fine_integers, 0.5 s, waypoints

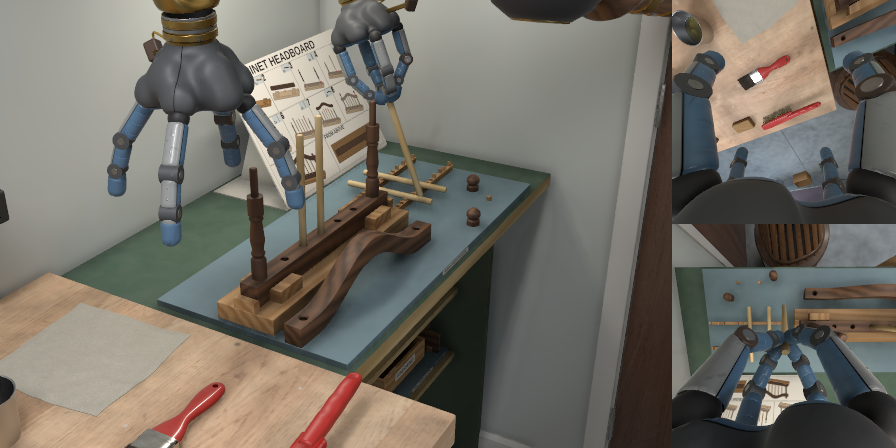R 625 -295 256, -36 13 -92, 86 44 -27, 5, tips 0 -11 177, 13 -1 177, 0 14 177, -12 0 178. L 746 382 349, 0 0 -100, 0 -100 0, 195, tips 0 110 179, 110 0 179, 0 -110 179, -110 0 179. Base. Camera 399 1294 777, 18 -88 -44, -98 -20 -1
62529,-29538,25599,-14858,-23189,1197,542,0,-1114,17714,1313,-56,17726,32,1387,17719,-1192,31,17755,74610,38187,34936,31405,-1,-32,19540,0,10974,17883,10984,0,17878,0,-10984,17878,-10985,1,17878,0,0,0

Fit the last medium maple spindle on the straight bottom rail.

62144,-20917,32138,-15583,-24286,827,0,0,1154,16136,-2021,-37,15196,25,-1964,15236,2158,19,15178,74591,38211,34998,31399,-3,-24,19540,0,10978,17881,10985,0,17878,0,-10986,17877,-10985,1,17878,6,-13,3
